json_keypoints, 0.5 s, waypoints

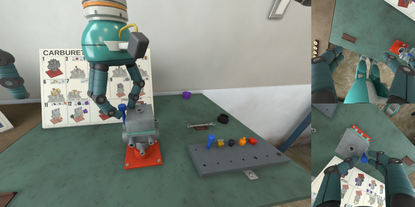R 405 27 169, 0 0 -100, -63 78 0, 23, tips 0 -20 146, 12 20 147, -12 19 147. L 369 239 221, 0 -1 -100, 35 -94 1, 95, tips 0 56 146, 12 -55 147, -12 -56 147. Base. Head -9 29. Camera 198 -14 283, 87 -13 -48, -15 -99 0
{"right": {"points": [404.4, 27.5, 288.6, 418.2, 10.7, 168.7, 391.4, 43.9, 168.5], "thumb": [0.0, -20.4, 145.6], "index": [11.5, 19.7, 146.7], "middle": [-11.5, 19.0, 146.9]}, "left": {"points": [368.8, 239.8, 340.6, 389.5, 185.1, 221.1, 349.3, 292.4, 220.0], "thumb": [0.0, 56.3, 145.8], "index": [11.5, -55.3, 146.6], "middle": [-11.5, -55.5, 146.7]}, "base": [0.0, 0.0, 0.000], "head": [-0.150, 0.500]}

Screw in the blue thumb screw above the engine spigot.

{"right": {"points": [405.7, 29.7, 288.8, 426.8, 34.8, 168.8, 385.2, 25.2, 168.7], "thumb": [0.0, -20.2, 145.0], "index": [11.5, 19.5, 146.7], "middle": [-11.5, 19.4, 147.2]}, "left": {"points": [368.9, 239.8, 340.7, 389.6, 185.1, 221.2, 349.3, 292.4, 220.1], "thumb": [0.0, 56.4, 145.8], "index": [11.5, -55.2, 146.8], "middle": [-11.5, -55.9, 146.6]}, "head": [-0.147, 0.499]}
